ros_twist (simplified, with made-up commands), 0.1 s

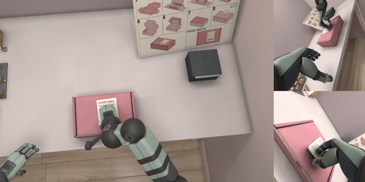R 606 -15 890, -8 -1 -100, 98 19 -8, 23, tips 12 20 105, 17 55 105, 4 56 105, -11 56 102. L 485 254 930, 12 -8 -99, -84 53 -14, 70, tips 12 2 104, 18 -80 105, 3 -81 105, -11 -81 102. Base. Camera 465 -102 1785, 26 -3 -97, -9 -100 1

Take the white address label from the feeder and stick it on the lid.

right_twist: {linear: {x: 0.003, y: -0.007, z: -0.017}, angular: {x: -0.02, y: 0.10, z: -0.03}}
right_gripper: {position: 0.020}
right_thumb: {thumb_x: 0.000, thumb_y: 0.000, thumb_z: 0.000}
right_index: {index_x: 0.000, index_y: 0.000, index_z: 0.000}
right_middle: {middle_x: 0.000, middle_y: 0.000, middle_z: 0.000}
right_ring: {ring_x: 0.000, ring_y: 0.000, ring_z: 0.000}
left_twist: {linear: {x: 0.000, y: 0.000, z: 0.000}, angular: {x: 0.00, y: 0.00, z: 0.00}}
left_gripper: {position: 0.070}
left_thumb: {thumb_x: 0.000, thumb_y: 0.000, thumb_z: 0.000}
left_index: {index_x: 0.000, index_y: 0.000, index_z: 0.000}
left_middle: {middle_x: 0.000, middle_y: 0.000, middle_z: 0.000}
left_ring: {ring_x: 0.000, ring_y: 0.000, ring_z: 0.000}
cmd_vel: {linear: {x: 0.000, y: 0.000}, angular: {z: 0.00}}
